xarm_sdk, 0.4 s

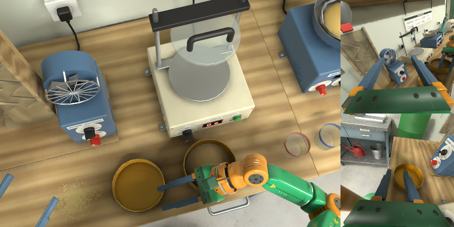R 280 14 121, 2 87 -49, 100 -2 2, 34. L 331 252 328, 77 -64 -7, -64 -74 -23, 80. Camera 188 20 989, 32 -8 -94, -26 -97 -1
right.set_servo_cartesian([279.9, 13.7, 121.5, 177.9, -60.7, 91.0])
right.set_gripper_position(362)
left.set_servo_cartesian([330.9, 252.2, 328.3, -107.9, -76.2, -112.3])
left.set_gripper_position(850)

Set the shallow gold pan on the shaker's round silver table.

right.set_servo_cartesian([273.4, 58.8, 80.4, 179.5, -59.9, 90.1])
left.set_servo_cartesian([330.6, 252.8, 328.3, -107.3, -76.2, -113.0])
